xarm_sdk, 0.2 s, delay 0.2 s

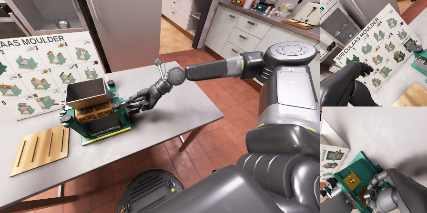R 439 -46 908, -7 100 -4, 24 -2 -97, 14, tips 15 29 124, 27 58 124, 6 58 125, -10 43 56, -22 42 51. L 512 333 1012, 0 -1 -100, -98 18 0, 96, tips 15 11 123, 21 -105 124, 4 -105 125, -13 -106 121, -28 -103 103. Base. Camera 141 -33 1264, 53 -29 -80, -40 -91 6
right.set_servo_cartesian([439.3, -46.4, 907.7, -92.3, -13.7, 4.5])
right.set_gripper_position(122)
right.move_thumb(15.1, 29.4, 124.3)
right.move_index(26.6, 58.1, 124.4)
right.move_middle(5.6, 58.5, 124.6)
right.move_ring(-10.3, 43.0, 55.7)
right.move_little(-22.1, 41.6, 50.6)
left.set_servo_cartesian([512.4, 332.7, 1011.7, 179.9, -0.4, -100.6])
left.set_gripper_position(850)
left.move_thumb(15.1, 10.8, 123.2)
left.move_index(21.2, -104.9, 124.1)
left.move_middle(4.3, -105.1, 125.2)
left.move_ring(-12.9, -106.1, 121.5)
left.move_little(-27.6, -102.7, 103.2)
base.move(0.0, 0.0, 0.0)

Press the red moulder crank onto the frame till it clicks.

right.set_servo_cartesian([439.0, -39.8, 908.6, -92.1, -13.8, 4.6])
right.set_gripper_position(3)
right.move_thumb(17.3, 61.7, 111.3)
right.move_index(20.2, 39.6, 115.9)
right.move_middle(5.2, 42.5, 116.2)
right.move_ring(-10.5, 43.3, 55.6)
right.move_little(-21.5, 41.8, 51.4)
left.set_servo_cartesian([512.3, 332.1, 1012.0, 179.9, -0.4, -100.6])
left.move_thumb(15.2, 10.9, 123.1)
left.move_index(21.2, -105.0, 124.0)
left.move_middle(4.4, -105.3, 125.2)
left.move_ring(-12.8, -105.9, 121.4)
left.move_little(-27.9, -103.8, 102.5)
base.move(0.0, -0.1, 0.0)
